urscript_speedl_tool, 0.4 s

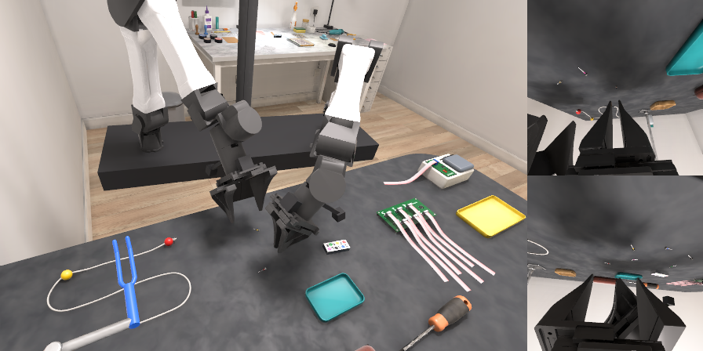R 4 475 446, 43 67 -60, 82 0 58, 73. L 83 491 369, -56 75 -34, 51 -1 -86, 12. Camera 548, 6 63 77, 100 -9 0

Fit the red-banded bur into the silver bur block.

speedl(in_tool([0.000, 0.000, 0.000, 0.00, 0.00, 0.00]), a=5) # right
rq_move(7) # right
speedl(in_tool([-0.008, 0.010, 0.024, -0.02, -0.06, 0.03]), a=5) # left
rq_move(216) # left
